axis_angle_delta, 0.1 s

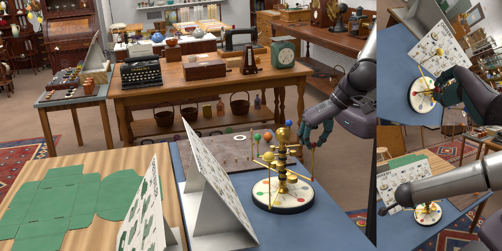R 395 398 239, 3 -23 -97, 100 -1 4, 12, tips 16 32 124, 24 60 125, 7 60 125, -10 42 58, -22 41 52. Base. Camera 773 1422 736, -1 -93 -36, -99 5 -9

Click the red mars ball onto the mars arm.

position: 0.0 0.0 0.0; gripper: 1.6; thumb: 0.0 -0.3 0.0; index: 0.0 0.3 0.0; middle: 0.0 0.3 0.0; ring: 0.0 0.0 0.1; little: 0.0 0.0 0.0
base: 0.0 0.0 0.0
